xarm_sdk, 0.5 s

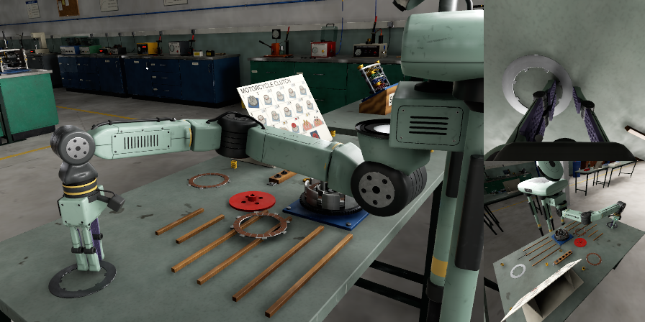R 788 206 20, 0 0 -100, 24 -97 0, 30. Base. Camera 192 776 468, 38 -87 -31, -92 -38 -4
arm.set_servo_cartesian([788.1, 205.5, 19.6, 180.0, 0.2, 13.9])
arm.set_gripper_position(214)
base.move(0.0, 0.0, 0.0)

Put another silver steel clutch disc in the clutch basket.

arm.set_servo_cartesian([769.3, 280.2, 17.6, 180.3, 0.2, 13.9])
arm.set_gripper_position(213)
base.move(-0.1, -0.1, 0.0)
